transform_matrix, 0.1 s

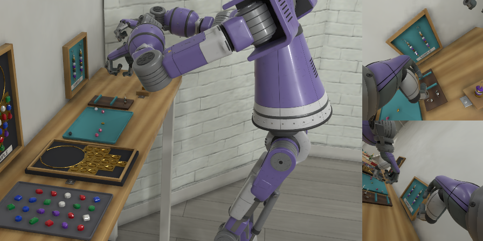R 614 -134 156, 26 62 -74, 30 68 67, 8, tips 17 31 106, 18 64 108, 6 43 74, -10 40 66. L 516 56 100, 0 -1 -100, -97 -23 0, 8, tips 18 -31 106, 18 -64 108, 6 -44 74, -10 -40 65. Base. Camera -265 1495 729, 32 -84 -44, -93 -37 4
right matrix: -0.919 0.297 0.261 0.614 0.395 0.682 0.615 -0.134 0.005 0.668 -0.744 0.156; gripper: 0.008; thumb: 0.017 0.031 0.106; index: 0.018 0.064 0.108; middle: 0.006 0.043 0.074; ring: -0.010 0.040 0.066
left matrix: 0.225 -0.974 0.004 0.516 -0.974 -0.225 -0.005 0.056 0.006 -0.003 -1.000 0.100; gripper: 0.008; thumb: 0.018 -0.031 0.106; index: 0.018 -0.064 0.108; middle: 0.006 -0.044 0.074; ring: -0.010 -0.040 0.065
base: 0.000 0.000 0.000

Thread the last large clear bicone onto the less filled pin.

right matrix: -0.919 0.297 0.260 0.614 0.395 0.682 0.616 -0.134 0.006 0.668 -0.744 0.155; thumb: 0.017 0.030 0.106; middle: 0.006 0.043 0.075; ring: -0.010 0.040 0.067
left matrix: 0.301 -0.954 0.006 0.533 -0.954 -0.301 0.000 0.106 0.002 -0.006 -1.000 0.079
